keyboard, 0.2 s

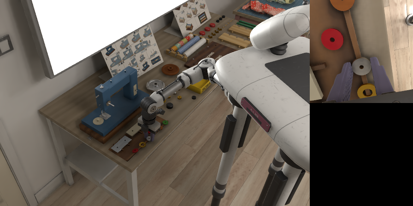R -25 1247 1134, 0 100 -1, 80 0 -60, 30. Base. Camera 1266, 0 66 75, 100 0 0

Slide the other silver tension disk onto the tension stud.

> x5
